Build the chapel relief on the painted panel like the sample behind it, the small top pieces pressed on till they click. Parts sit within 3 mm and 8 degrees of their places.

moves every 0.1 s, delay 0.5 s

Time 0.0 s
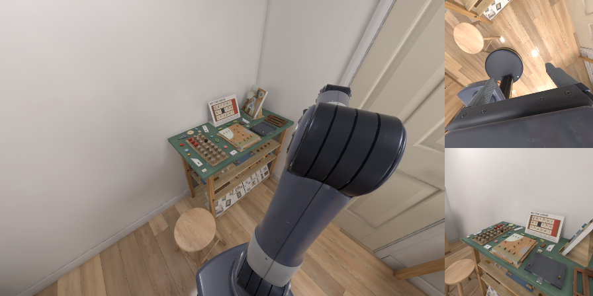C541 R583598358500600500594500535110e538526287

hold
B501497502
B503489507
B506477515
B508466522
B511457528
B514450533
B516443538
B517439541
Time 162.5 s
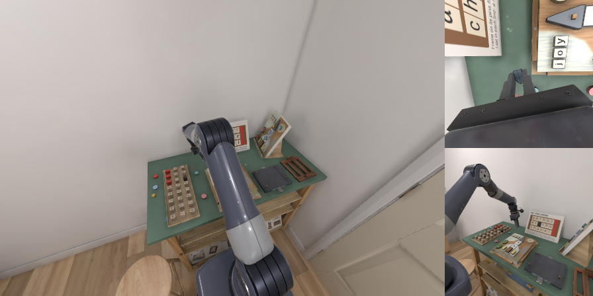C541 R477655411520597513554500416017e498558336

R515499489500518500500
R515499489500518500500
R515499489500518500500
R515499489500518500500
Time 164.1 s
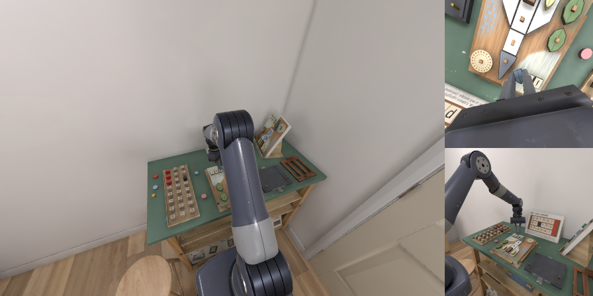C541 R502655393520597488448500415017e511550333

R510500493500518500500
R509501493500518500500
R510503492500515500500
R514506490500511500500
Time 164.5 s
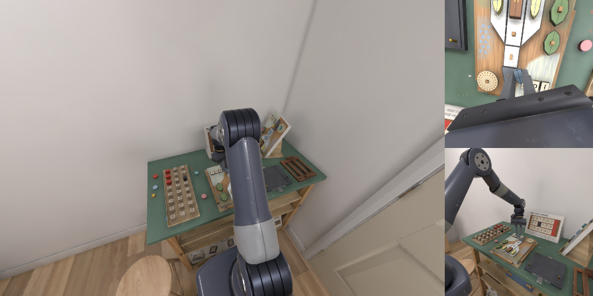C541 R508655389516597483426500433017e514549332

R513506491500506500500
R506502496500502500500
hold
hold
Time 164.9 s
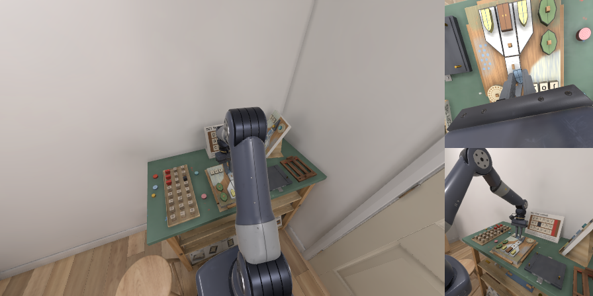C541 R512656386511597479410500455017e518547332

hold
hold
R501504499
R501507499
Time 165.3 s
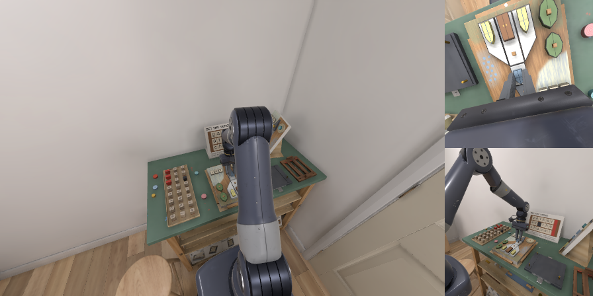C541 R516658383508597478406500465017e521547331

R501507499500501500500
R500505499
hold
hold
hold
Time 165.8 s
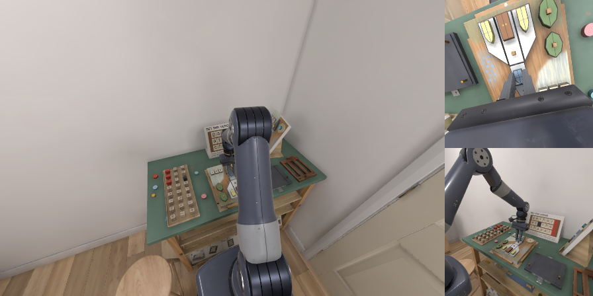C541 R516659383509597478406500465017e520547332

R501502499
R501504499
R501507499
R501509499
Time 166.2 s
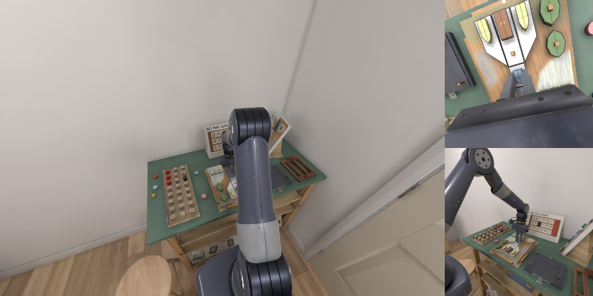C541 R516661383508597478406500466017e520548333

R501509499
R501508499
R501503499
R501498499
R501497499
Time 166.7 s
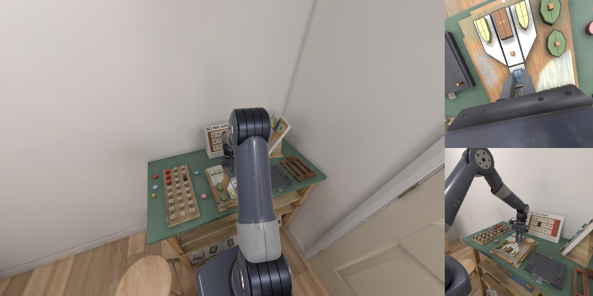C541 R516662383508597478406500466017e520548334

hold
hold
R500497499500500500520
hold
hold
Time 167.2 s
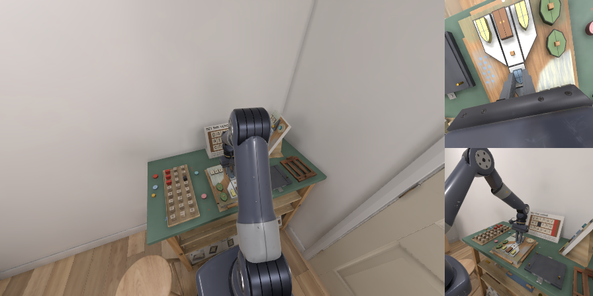C541 R516661383508597478406500466017e520548333

hold
hold
hold
R501495499
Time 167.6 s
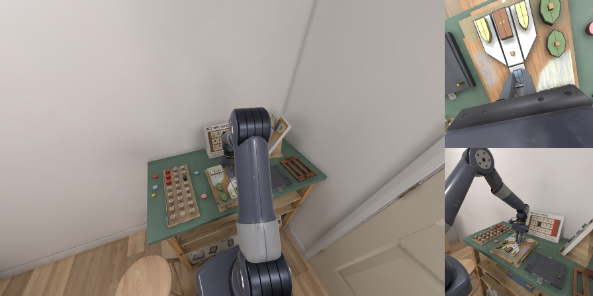C541 R516661383508597477406500466023e520548333

R501486499
R495484499501496502500
R486491498500488503500
R480498497500483504500
R479500497500482505500
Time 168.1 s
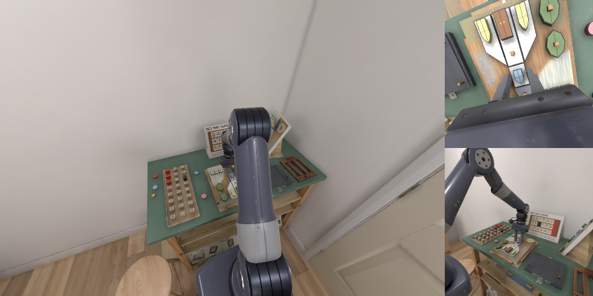C541 R516661383508597477406500466037e520548333

R479499496500482505500
R479500497500482504500
R479500497500482504500
R478500496500481504500
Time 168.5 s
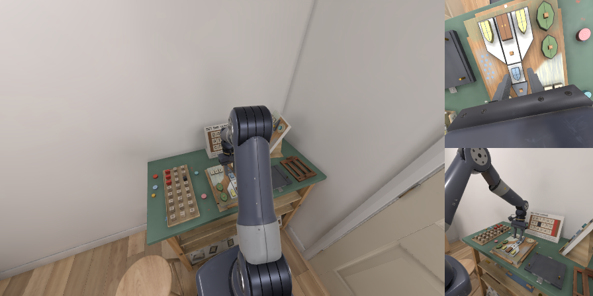C541 R513656383508597478409498458037e519546330

R479499496500482504500
R479499497500482504500
R479499497500482504500
R479499497500482504500
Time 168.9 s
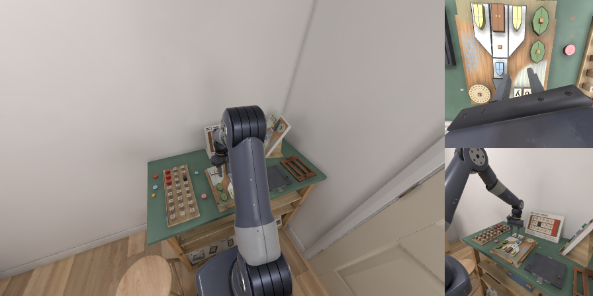C541 R504656382507598481424493435037e515545329

R478499497500481504500
R479500497500481504500
R479500497500482504500
R479499497501482504500
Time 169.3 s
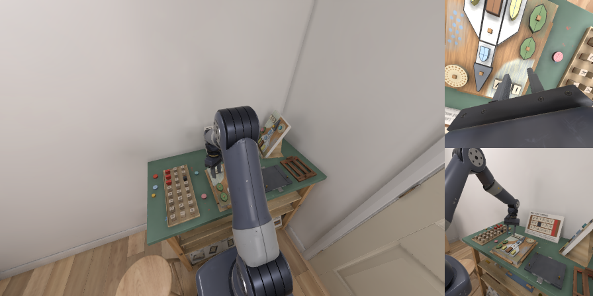C541 R494656380507598482446489416037e511545328

R479499496501482504500
R479499496500482503500
R479499497500481503500
R479499497500481503500
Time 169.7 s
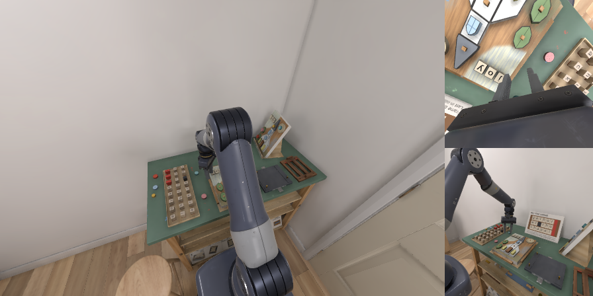C541 R485656379506599484473486405037e507546327

R479500497501482503500
R479500497501482503500
R479499497500481503500
R479499497500481503500
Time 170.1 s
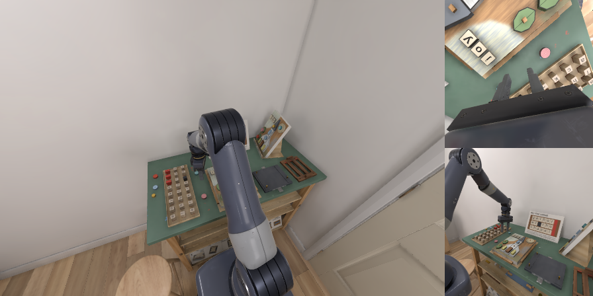C541 R475656378505599486501486401037e502546326

R479499496501482503500
R479499496501482503500
R479499497501481503500
R479499497501481502500
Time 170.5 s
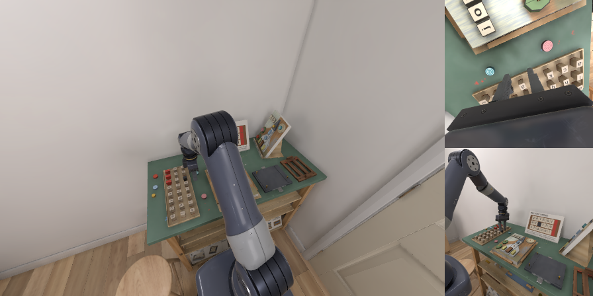C541 R465656377505599489529488405037e498548325

R479499497500482502500
R479499497500482502500
R480499497501481502500
R479499497501481502500
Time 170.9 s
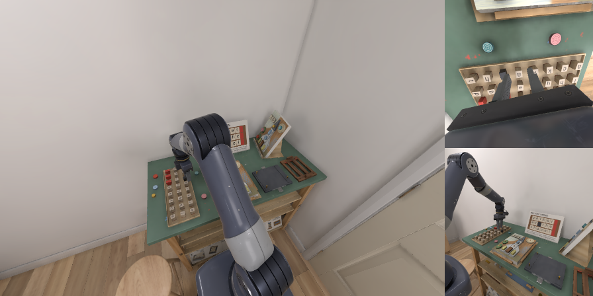C541 R456656376504599491556490417037e493549324

R479499497501482502500
R479499497501482502500
R479499497501481502500
R480499497501481502500
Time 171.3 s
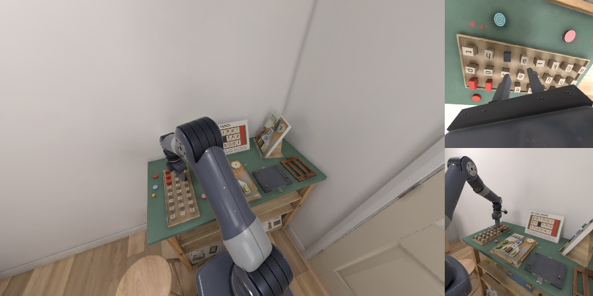C541 R446656375503600492577492436037e489551323

R480499497501481502500
R479499497501481502500
R480499497501482501500
R482500497501482501500
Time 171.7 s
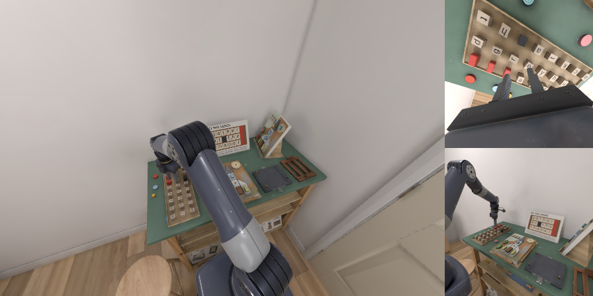C541 R436656374503600495592496461037e484554322

R483501497501482501500
R485502497502481501500
R485505497502482501500
R485506498501484501500
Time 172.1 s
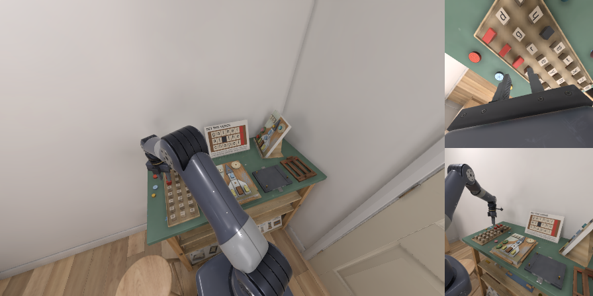C541 R427656372501600496599498489037e479557322

R487513498500488501500
R488522498
R492521498
R497510499
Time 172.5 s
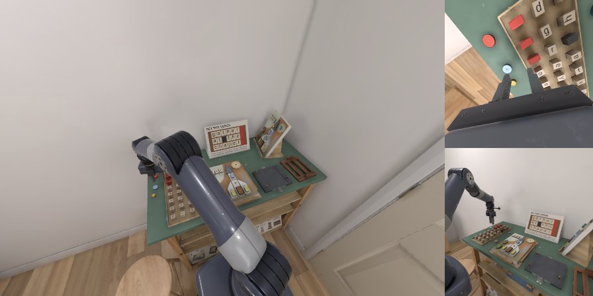C541 R419657371501600499598499518037e475560321

hold
hold
R502504499
R502510499
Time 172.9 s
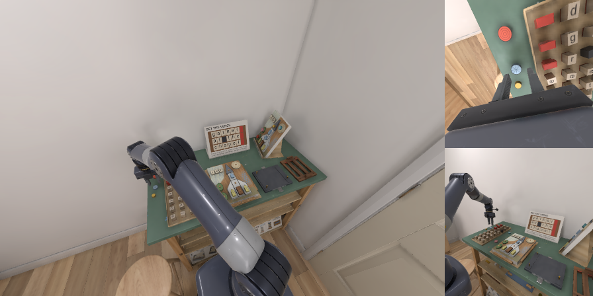C541 R412663371500600500594500534037e470566322

R502511499
R501509499
R501505499
hold
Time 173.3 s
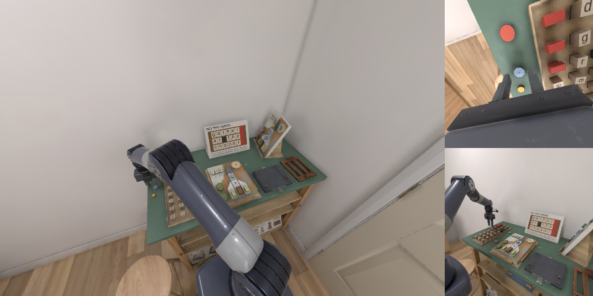C541 R411666370500600500594500534037e469568322

R501499500
hold
R501499500500500500463
hold
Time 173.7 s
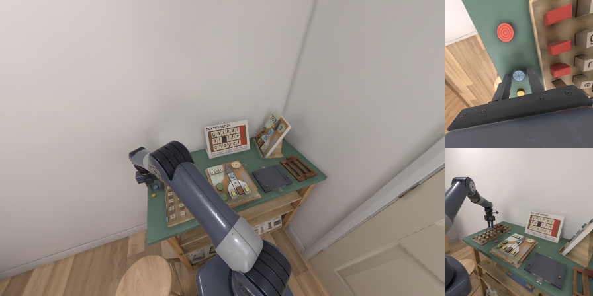C541 R411670370500600500594500534037e468570323

hold
hold
R501497499
R501490499
R503481499
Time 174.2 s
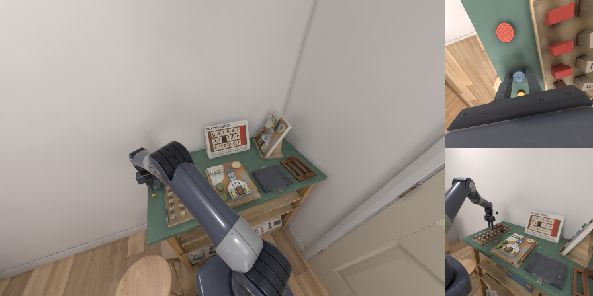C541 R411671370500600500594500534028e468570323

R510471500
R520467500
R533472500500498500500
R544484500500497500500
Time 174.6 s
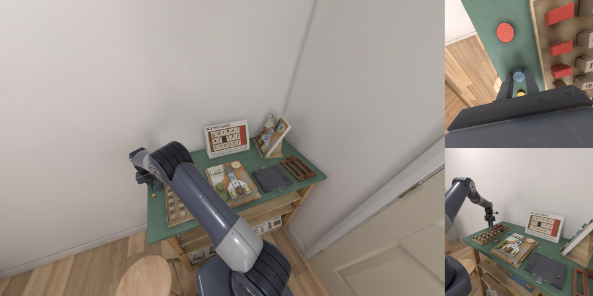C541 R411670370500600500594500534026e468570323

R549493501500498500500
R551497500500498500500
R550499500500498499500
R551499500500498499500
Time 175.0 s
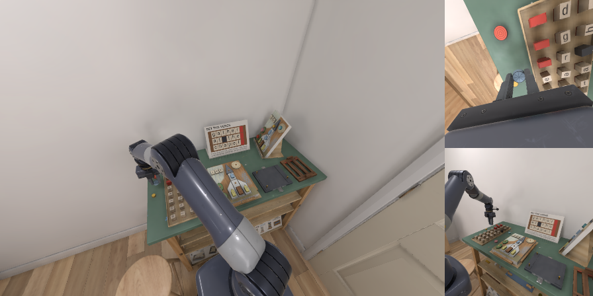C541 R417658370500600500594500535026e473562321

R551499500500498500500
R551499500500498500500
R551499500500498499500
R551499501500498499500
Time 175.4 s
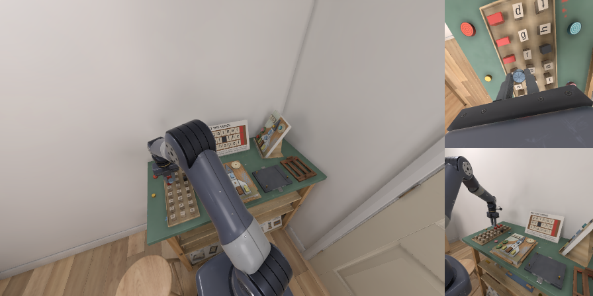C541 R438656371500600500593500538026e485551319

R551499501500498500500
R550499500500498500500
R550499500500498499500
R551500500500498499500
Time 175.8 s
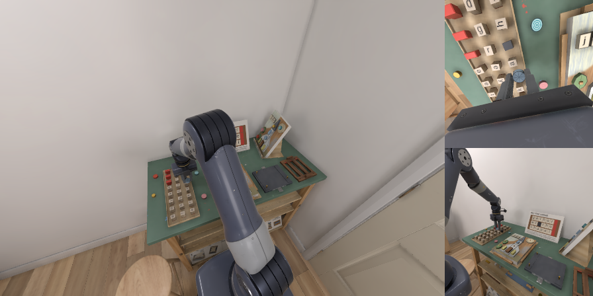C541 R460656371500600500591500541026e496543318

R550500501500498500500
R550499501500498500500
R549500500500498499500
R548501500500498499500
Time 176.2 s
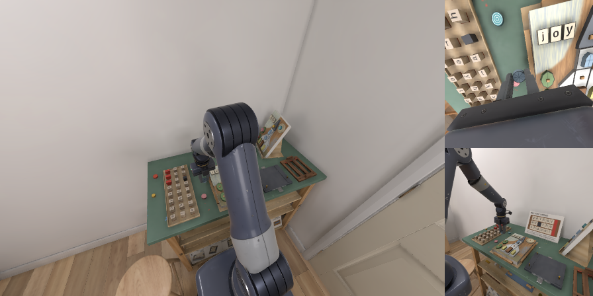C541 R482655371500600500590500544026e507538316

R541505500500498499500
R531508500
R516506500
R505502500
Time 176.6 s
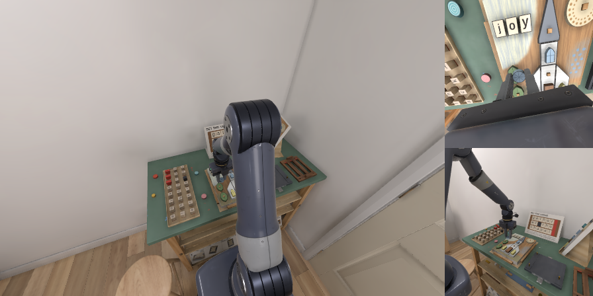C541 R504656372499600500588501547026e517536315

hold
hold
hold
hold
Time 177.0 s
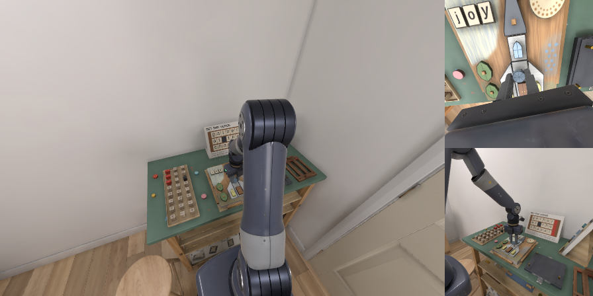C541 R520658372500600500587500549026e525536316

R500500500
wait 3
R500504499
R500507500
R500507500
R500505500
R500503499
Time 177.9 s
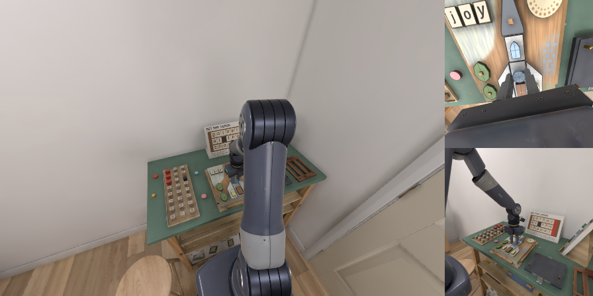C541 R520658372501600500587500549026e525536317

hold
hold
R500502499500508500500
R500502499500516500500
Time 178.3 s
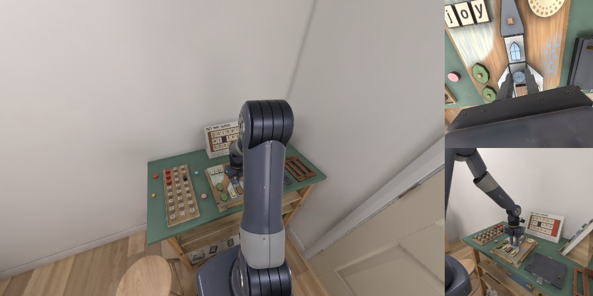C541 R520661372501600500587500549026e525537318

R500501499500518500500
R500501499500519501500
R500501499500519501500
R500500499499519500500
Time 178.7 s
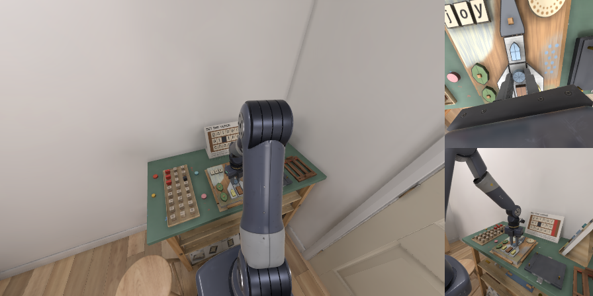C541 R520661373501600500588499547026e525537319

R500500499499519500500
R500500499500519500500
R500499499500518500500
R500499499500518500500
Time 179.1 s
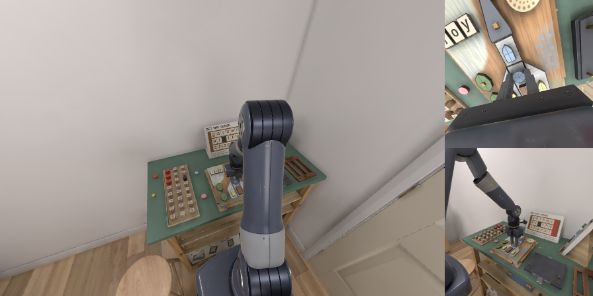C541 R520661372500600500598500521026e525537318

R500501500500515500500
R501503500500511500500
hold
R500502500
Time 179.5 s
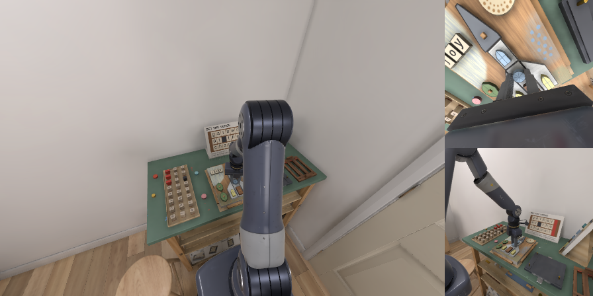C541 R520661372500600500600500492026e525537318

hold
hold
R500500499501500500510
R500500499500500500508
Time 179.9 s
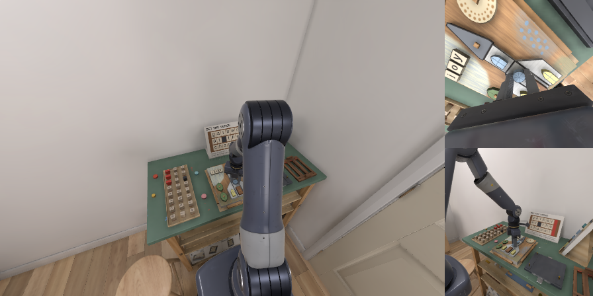C541 R520661372500600499596499473026e525537319

hold
R500499500
R500498500
R501491500
R499485500
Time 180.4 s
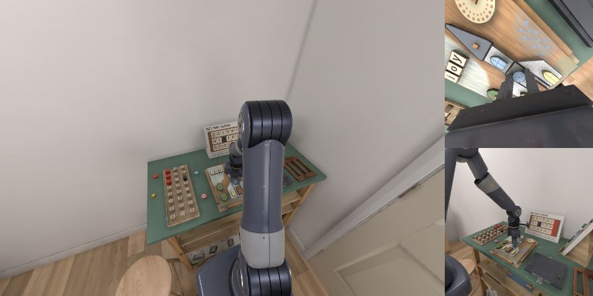C541 R520662372500600500596500473031e525537319

R490488502501500500500
R482497504
R487505504
R496510502
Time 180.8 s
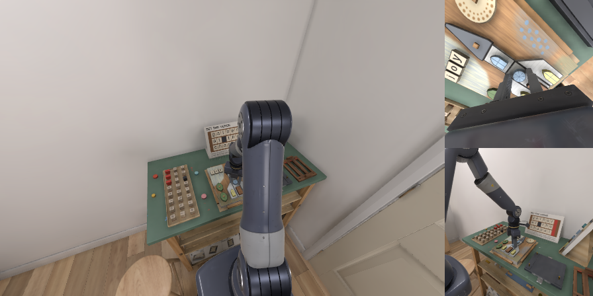C541 R520662372500600499596499473034e525537319

R500512500
R500512499
R500512499500500501500
R500511499
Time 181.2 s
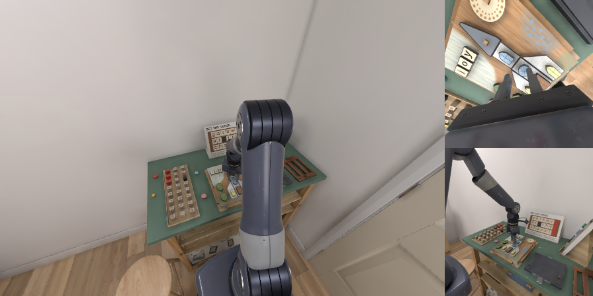C541 R516658374501600500596499473034e523536317

R500507499
R500503499
R500502499
hold
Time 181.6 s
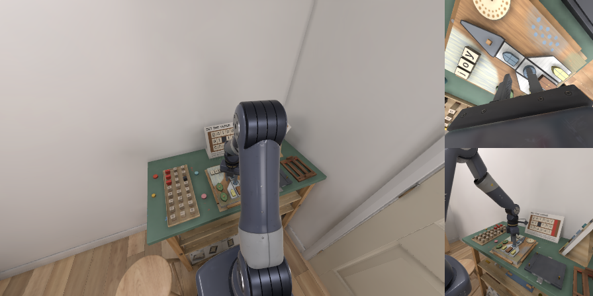C540 R515660375501600500596499473034e522538320

hold
R500493499500500501496
R497485498
R481487496501497500500
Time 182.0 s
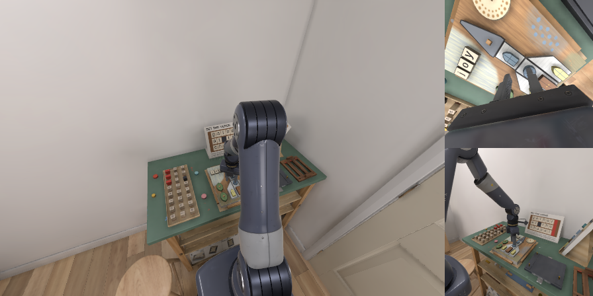C541 R515660374501600500596499473034e522538319

R463495493500493500500
R452499492500491500500
R449499492500491501500
R449499492500491501500
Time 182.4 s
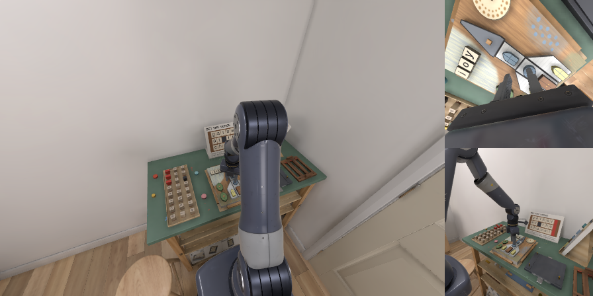C541 R515659374500600500596499472030e522537318

R448499492500491501500
R449500491500491500500
R448500491500491500500
R448499492500490501500
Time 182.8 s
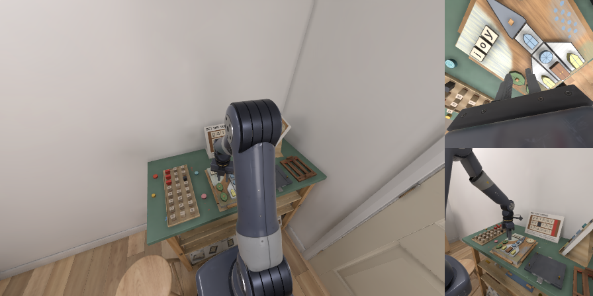C541 R501656372501600500598499481030e517536315

R450499492500491501500
R450499492500491501500
R449499491500491501500
R448499491500491501500
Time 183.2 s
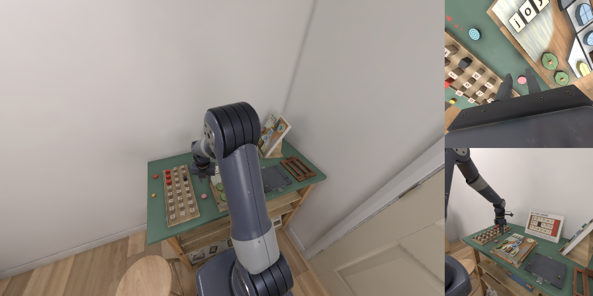C541 R478656368501600500600499495030e506538315

R449500492500491500500
R449500492500490500500
R450501492500490501500
R454506492500491501500
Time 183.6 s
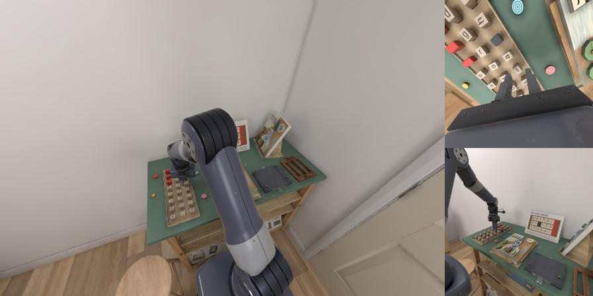C541 R455656365501600500600499509030e495542314

R460512493500492501500
R473520495500495501500
R486524498
R495516499
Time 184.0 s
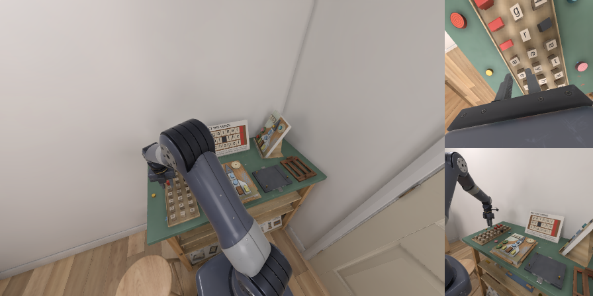C541 R432656361501600500597499523030e483548314

hold
hold
hold
hold
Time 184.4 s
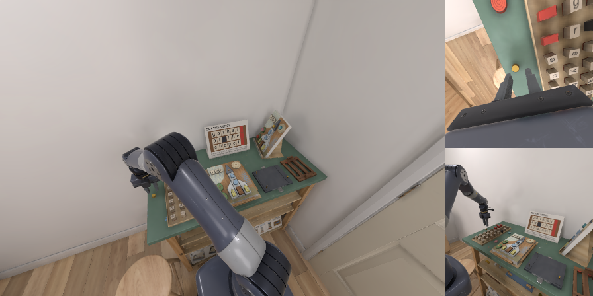C541 R415662358501600500594499534030e473558315

hold
hold
R502499500
hold
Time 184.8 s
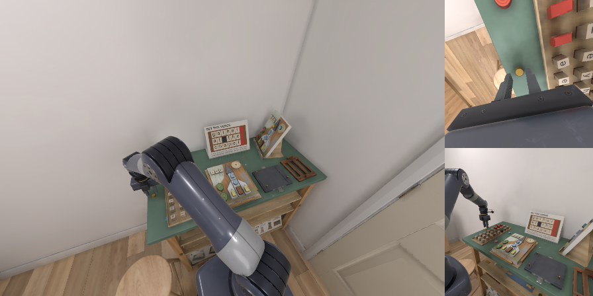C541 R413666358500600500594500534030e470560316

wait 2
R501504499
R501510499
R501512500
R501509500
R501505500
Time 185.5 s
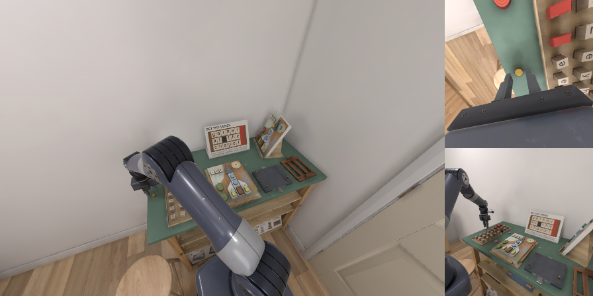C541 R413666358500600500594500534030e471560316

hold
hold
hold
R501499499500500500470
